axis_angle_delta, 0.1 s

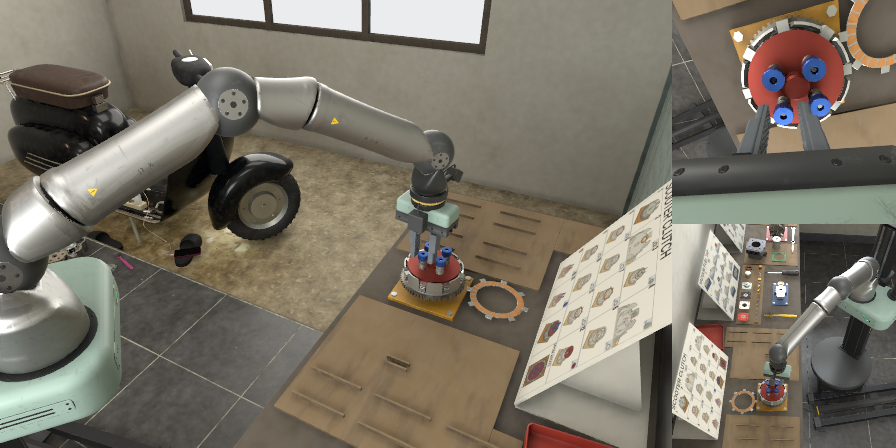R 722 17 884, 0 0 -100, 52 -86 0, 29. Base. Camera 289 -691 1506, 28 78 -56, 94 -35 -3

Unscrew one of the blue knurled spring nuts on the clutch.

rotation: 0.00 0.00 -1.00 16.5
base: 0.0 0.0 0.0
